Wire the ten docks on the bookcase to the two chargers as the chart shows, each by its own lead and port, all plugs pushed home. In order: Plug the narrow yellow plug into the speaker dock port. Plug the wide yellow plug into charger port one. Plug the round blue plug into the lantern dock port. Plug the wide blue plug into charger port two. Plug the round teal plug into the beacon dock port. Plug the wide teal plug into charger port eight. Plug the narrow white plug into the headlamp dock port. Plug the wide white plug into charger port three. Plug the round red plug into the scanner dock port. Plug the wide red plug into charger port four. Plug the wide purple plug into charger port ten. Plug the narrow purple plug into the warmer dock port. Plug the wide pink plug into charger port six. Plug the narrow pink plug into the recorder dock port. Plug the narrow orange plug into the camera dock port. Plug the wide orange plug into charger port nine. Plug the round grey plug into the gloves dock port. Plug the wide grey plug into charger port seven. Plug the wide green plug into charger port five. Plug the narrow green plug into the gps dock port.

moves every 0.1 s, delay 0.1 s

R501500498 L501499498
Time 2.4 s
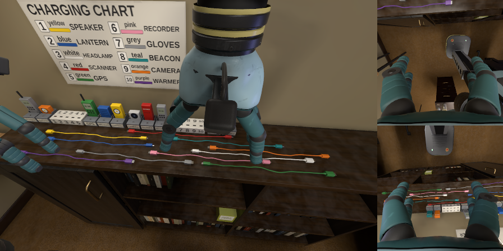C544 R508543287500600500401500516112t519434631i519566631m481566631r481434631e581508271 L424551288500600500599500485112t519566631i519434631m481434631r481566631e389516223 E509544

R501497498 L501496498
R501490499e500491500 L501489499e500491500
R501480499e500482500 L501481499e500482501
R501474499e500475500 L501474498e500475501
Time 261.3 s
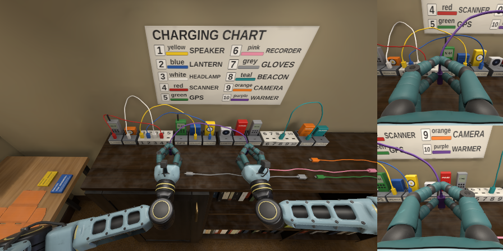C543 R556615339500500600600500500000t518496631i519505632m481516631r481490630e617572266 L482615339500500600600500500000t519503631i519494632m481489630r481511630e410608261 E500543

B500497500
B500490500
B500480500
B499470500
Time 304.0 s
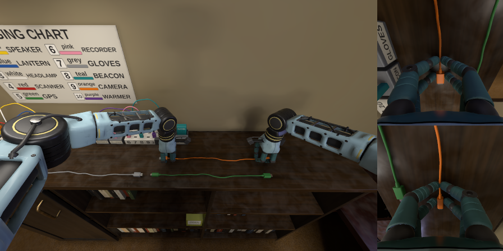C543 R580639347501600500499500600000t519492631i519507631m481514631r481486631e609562280 L479639347500600500499500400000t519508631i519492631m481484631r481516631e425558300 E500543

Rt500506499i500494499m500500501 Lt500494500i500506500
Rt500507499i500493499 Lt500493499i500507499
Rt500513493i500481490m500484493r500517492 Li500508499
Rt500524485i500466477m500468481r500532481 Lt500486493i500520490m500518493r500482493
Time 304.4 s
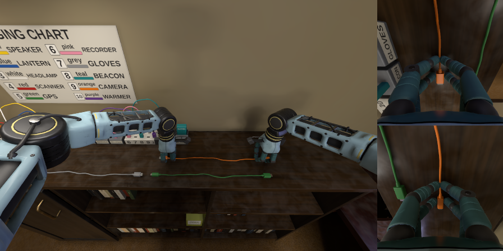C543 R580638347500600500499500600000t519493633i519507633m481515632r481487631e610562280 L479639347500600500499500400000t519506633i519492633m481484631r481516631e424558300 E500543

Rt500531478i500457464m500459470r500541470 Lt500476485i500534477m500533482r500468482
Rm500460471 Lt500468477i500543463m500541470r500459471
Rr500539471 Lt500470479i500542465m500540472
Lr500460472
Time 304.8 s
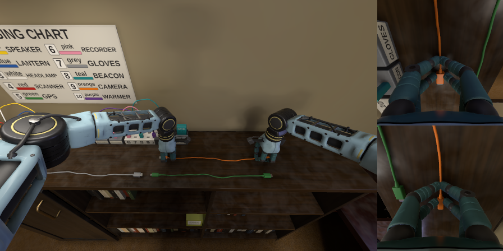C543 R580638347500600500499500600000t519496631i519505632m481512631r481490630e609562279 L479639347500600500499500400000t519503631i519494632m481487631r481514631e424557299 E500543

Lt500472480m500539472
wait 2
R498492498 L500493498
R494482498 L499484497
R480472494e499488503 L487473493e485483497
R463469488 L471469487e470478490
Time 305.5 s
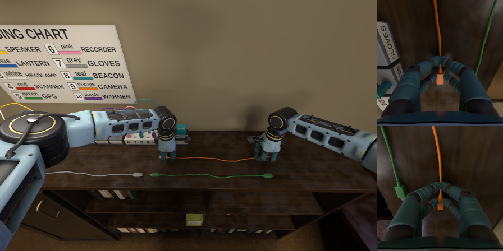C543 R579636347500600500499500600000t519496631i519505632m481512631r481490630e610561279 L479637347500600500499500400000t519503631i519494632m481487631r481513631e424556299 E500543

R446473482 L453472481500499500500
R437479480499501502500 L443477478499499498500
R441483482500500510500 L446482480499497489500
R452485486501499519500t500528481 L456485485500495480500
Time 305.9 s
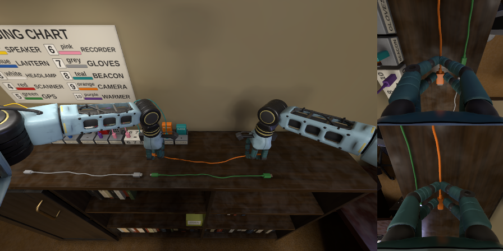C543 R563626342500600500500500600000t519496631i519505632m481512631r481490630e608557281 L465627341501600501500501400000t519503631i519494632m481487631r481513631e408549293 E500543

R469488489502499527500 L470488490501494473500
R481491492503499532500 L482490493502494470500
R487493494506499534500e522509471 L491493494504494470500e467513463
R489494495508501534500 L496494495507494470500
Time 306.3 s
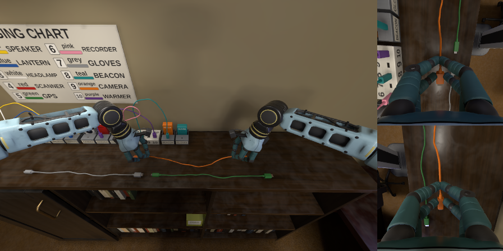C543 R548622337472596502499497600000t519496631i519505632m481512631r481490630e612559277 L454622337530595503506501400000t519503631i519494632m481487631r481513631e390552278 E500543

R489493496511503532500 L497494495511492471500
R491493497513507531500 L496493496513489472500
R492493497516511529500 L497493496515487475500
R494493498517515526500 L500493497517485477500
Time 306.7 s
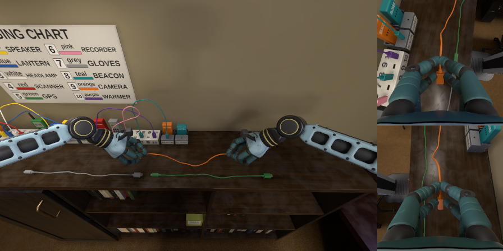C543 R542619337437576514505486599000t519496631i519505632m481512631r481490630e619563266 L453619336561577518518509402000t519503631i519494632m481487631r481513631e380557263 E500543

R495493499517519522500 L505494497518482480500
R496494499517523519500 L509494499518479482500
R496496499516526517500 L514495499517477484500
R495497500514528515500 L518496500516476484500
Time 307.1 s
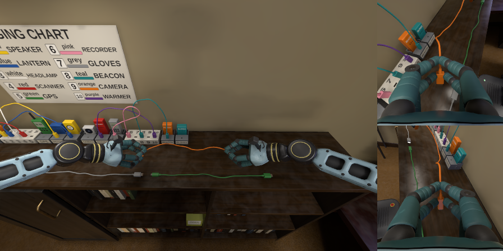C543 R539616337425550543532471590000t519496631i519505632m481512631r481490630e624565255 L455616337571553547542522412000t519503631i519494632m481487631r481513631e376560252 E500543

R494498501512529515500 L522496500515475484500e504514508
R493498501511529514500 L525497500514475484500e509522518
R493499500510530515500 L527499500512474485500e515529527
R493500500509530516500 L528500500511473484500
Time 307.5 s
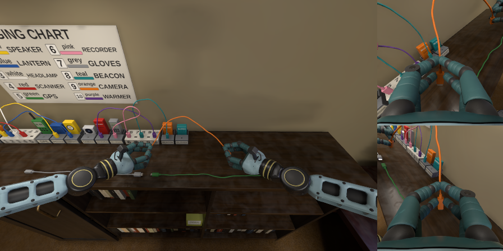C543 R537614339438527573566468568000t519496631i519505632m481512631r481490630e624567253 L462614338560528575570526434000t519503631i519494632m481487631r481513631e377564254 E500543

R492501500507530517500 L529500499509473484500
R491502500506529517500 L529501499508472484500
R490502499505530517500 L528501499506471485500
R490502499505529517500 L527502499504471486500
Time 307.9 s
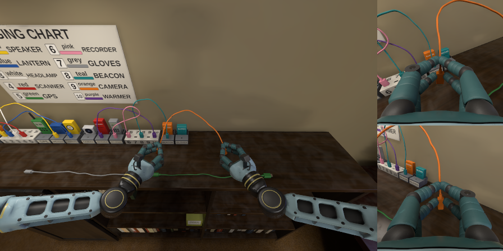C543 R535614339465509593591480537000t519496631i519505632m481512631r481490630e618579259 L472614339535508593592516464000t519503631i519494632m481487631r481513631e386578266 E500543

R491502499503525514500 L523502498503475488500
R494502499502520511500 L518501498502480491500
R496502499501513507500 L511500498501488495500
L505500498500494498500
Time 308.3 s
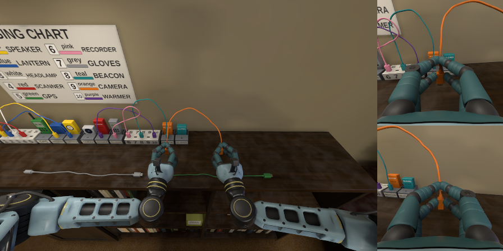C543 R532614340494501600600498506000t519496631i519505632m481512631r481490630e606593265 L479615340505501600600502495000t519503631i519494632m481487631r481513631e403594274 E500543

L501500498500498499500
hold
hold
hold
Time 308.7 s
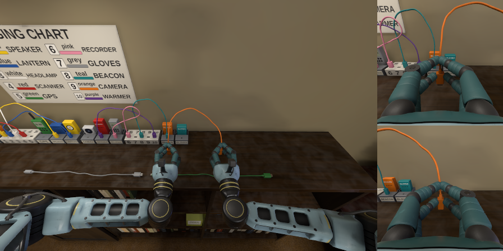C543 R532614340500501600600501500000t519496631i519505632m481512631r481490630e603596265 L480615339500501600600500500000t519503631i519494632m481487631r481513631e407596275 E500543

hold
R500499498 B500507500
B500521500
B501536500
B501546500
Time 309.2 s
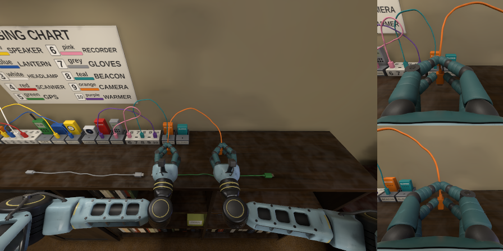C543 R531615340499501600600501501000t519496631i519505632m481512631r481490630e600596265 L479614339500501600600501500000t519503631i519494632m481487631r481513631e404596275 E500543

B501550500
B501549500
B501542500
B501530500
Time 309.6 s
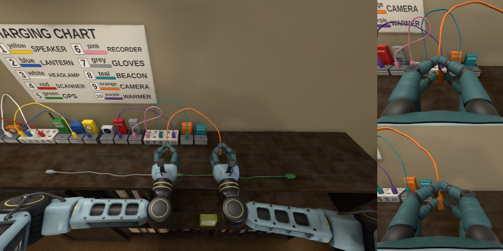C543 R532614340500501600600500500000t519496631i519505632m481512631r481490630e605596265 L481615340500501600600500500000t519503631i519494632m481487631r481513631e409596275 E500543

B501515500
hold
hold
hold
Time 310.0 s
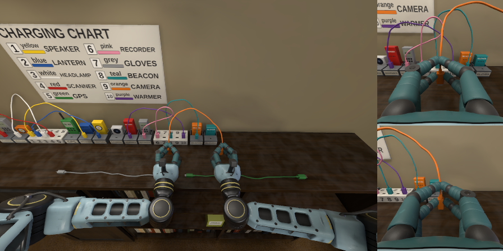C543 R533614340500501600600500500000t519496631i519505632m481512631r481490630e605595265 L481615339500501600600500500000t519503631i519494632m481487631r481513631e409596275 E500543

hold
hold
hold
hold
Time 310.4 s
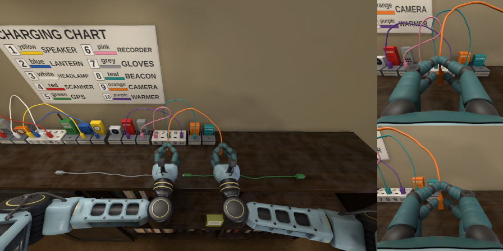C543 R532614340500501600600500500000t519496631i519505632m481512631r481490630e603596265 L480615340500501600600500500000t519503631i519494632m481487631r481513631e407596275 E500543

hold
hold
hold
hold
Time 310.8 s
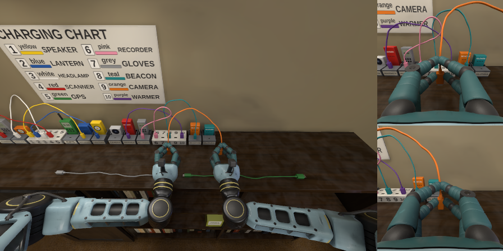C543 R532614340500501600600501500000t519496631i519505632m481512631r481490630e603596265 L480615340500501600600500500000t519503631i519494632m481487631r481513631e407596275 E500543

hold
hold
hold
hold
hold
